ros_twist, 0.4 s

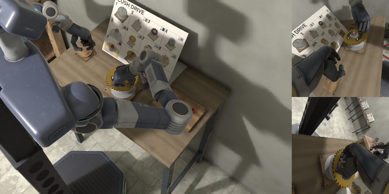R 380 -23 101, 13 17 -98, -79 61 0, 6, tips 18 31 106, 18 62 108, 6 43 74, -10 40 65, -21 39 59. L 360 224 152, -16 -21 -97, -79 62 -1, 6, tips 18 -31 106, 18 -62 108, 6 -43 74, -10 -40 66, -21 -39 60. Base. Camera -115 -685 1226, 39 40 -83, 72 -69 0

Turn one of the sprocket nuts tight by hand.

right_twist: {linear: {x: -0.010, y: 0.060, z: -0.001}, angular: {x: 0.00, y: 0.00, z: 0.00}}
right_gripper: {position: 0.006}
right_thumb: {thumb_x: -0.003, thumb_y: 0.000, thumb_z: 0.000}
right_index: {index_x: 0.000, index_y: 0.000, index_z: 0.000}
right_middle: {middle_x: 0.000, middle_y: 0.000, middle_z: 0.000}
right_ring: {ring_x: 0.000, ring_y: 0.000, ring_z: 0.000}
right_little: {little_x: 0.000, little_y: 0.000, little_z: 0.000}
left_twist: {linear: {x: 0.004, y: 0.003, z: -0.002}, angular: {x: 0.00, y: 0.00, z: 0.00}}
left_gripper: {position: 0.006}
left_thumb: {thumb_x: 0.000, thumb_y: 0.000, thumb_z: 0.000}
left_index: {index_x: 0.000, index_y: 0.000, index_z: 0.000}
left_middle: {middle_x: 0.000, middle_y: 0.000, middle_z: 0.000}
left_ring: {ring_x: 0.000, ring_y: 0.000, ring_z: 0.000}
left_little: {little_x: 0.000, little_y: 0.000, little_z: 0.000}
cmd_vel: {linear: {x: -0.001, y: 0.000}, angular: {z: 0.000}}
